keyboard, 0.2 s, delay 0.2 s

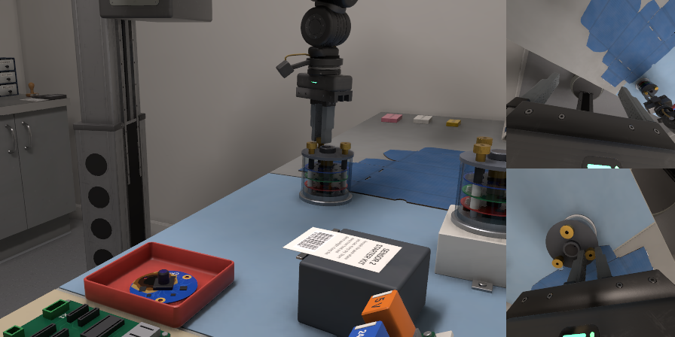R 137 192 969, 0 100 0, -57 0 82, 17. L 353 -119 1330, 0 100 0, -18 0 -98, 110. Base. Camera 1130, 0 26 97, 100 -1 0

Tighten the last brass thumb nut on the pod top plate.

R> e10 x9
